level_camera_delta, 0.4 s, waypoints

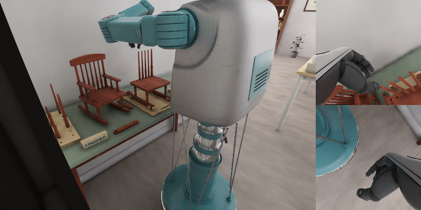R 452 802 900, 50 75 -44, -56 67 50, 24, tips 15 19 124, 16 74 126, 6 43 74. L -136 186 1069, 0 100 0, 80 0 -59, 28, tips 15 -23 126, 23 -66 125, 7 -66 126. Base. Camera 1260, 0 49 87, 100 0 0

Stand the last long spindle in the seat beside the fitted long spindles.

R500500500500500500501t500500501i500500500m500500501 L493498486501499499495t500496499i500500500m500500500 B500500500
